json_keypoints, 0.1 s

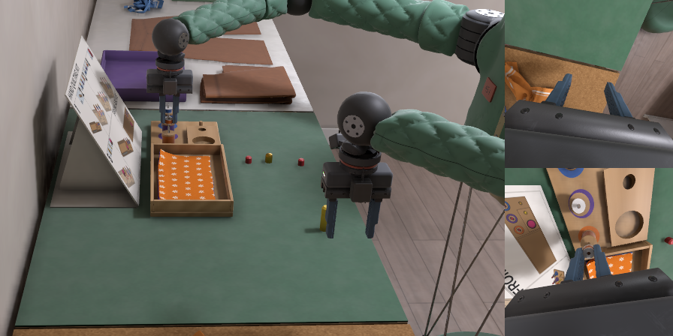R 864 -315 95, 0 0 -100, -99 11 0, 18. L 649 430 182, 0 0 -100, -99 11 0, 59. Camera 1134 1622 891, -22 -88 -43, -97 22 6
{"right": {"points": [863.6, -315.3, 214.9, 882.9, -317.2, 94.9, 844.8, -313.0, 94.8]}, "left": {"points": [649.0, 430.0, 301.6, 609.9, 434.0, 181.5, 688.4, 425.0, 181.7]}}

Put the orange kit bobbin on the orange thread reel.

{"right": {"points": [864.9, -315.7, 213.6, 880.4, -316.8, 93.5, 848.2, -313.0, 93.7]}, "left": {"points": [649.0, 430.0, 301.5, 609.9, 433.9, 181.5, 688.5, 425.0, 181.6]}}
